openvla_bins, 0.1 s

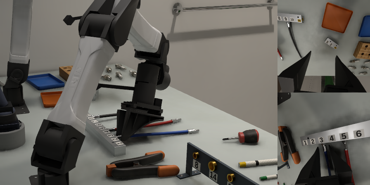R -45 111 1178, -17 98 -9, -42 1 91, 30. L -136 -119 1450, -3 95 31, -34 -30 89, 75. Camera 1278, 2 -95 -30

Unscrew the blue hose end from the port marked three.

128 129 128 128 128 128 66 128 128 128 128 128 128 255
